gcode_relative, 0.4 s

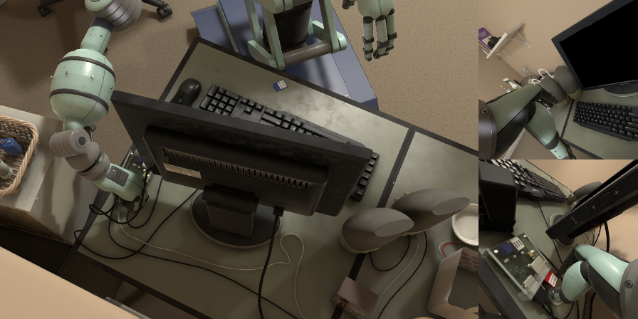R 588 -620 30, 24 -19 -95, 54 84 -3, 10, tips 16 29 124, 15 65 126, 7 44 69, -10 41 61. L 505 -92 329, 0 0 -100, -100 0 0, 96, tips 15 12 123, 21 -106 124, 4 -106 125, -13 -107 122. Camera 1006 -490 1240, -34 10 -94, 33 94 -2

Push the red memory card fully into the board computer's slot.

T1 G91 G1 X-0.8 Y-1.2 Z0.8 A0.0 B0.0 C0.0 S0.0
